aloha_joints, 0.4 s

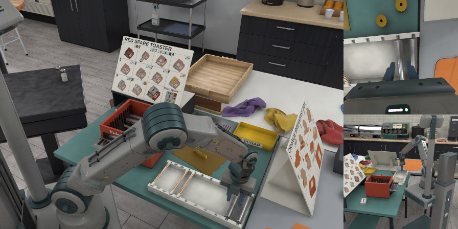R joints 29 41 28 98 -25 47 -30, 586 -86 56, 0 0 -100, 65 -76 0, 32. Torso joints 440. Base. Camera 136 -634 913, 28 77 -58, 94 -35 0
[0.512, 0.720, 0.487, 1.714, -0.434, 0.817, -0.530, 0.29, 0.440, 0.000, 0.000, 0.000]

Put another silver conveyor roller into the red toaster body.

[0.496, 0.757, 0.465, 1.722, -0.453, 0.770, -0.516, 0.29, 0.440, 0.000, 0.000, 0.000]
